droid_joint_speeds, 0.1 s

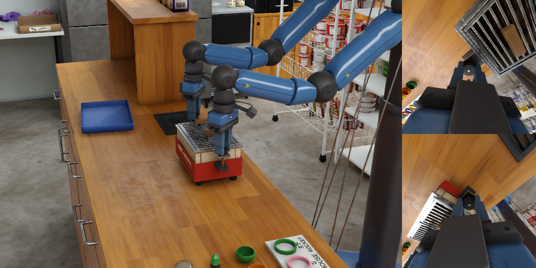R joints -12 46 59 0 -105 52, 672 -91 143, 0 0 -100, -64 -77 0, 28. L joints -1 43 64 0 -107 -52, 672 205 142, 0 0 -100, -79 -61 0, 27. Torso joints 831. Base. Camera 1186 1593 839, -28 -87 -40, -95 31 0

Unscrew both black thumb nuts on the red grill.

[0.00, 0.01, -0.01, -0.01, 0.00, -2.25, 1.00, 0.00, 0.00, 0.01, 0.00, 0.00, 2.20, 1.00, 0.000, 0.000, 0.000, 0.00]
